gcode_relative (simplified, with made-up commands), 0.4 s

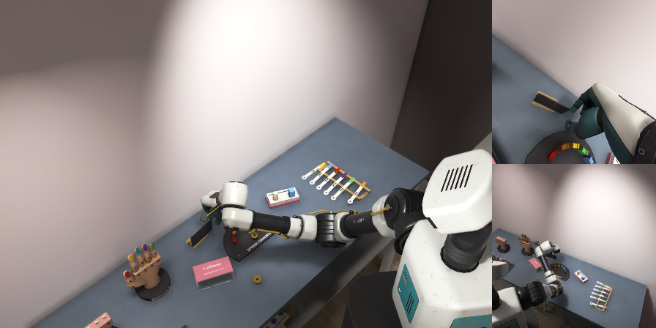R 506 -473 97, -1 -2 -100, 62 -78 0, 9, tips 15 30 125, 15 63 126, 6 44 74, -10 40 66, -22 39 59. Base. Camera 431 449 1262, -3 -71 -71, -100 8 -4

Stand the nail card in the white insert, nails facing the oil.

G91 G1 X-0.4 Y0.0 Z-0.2 A0.0 B0.0 C0.0 S8.6
M100 (base) -0.9 -2.1 2.0
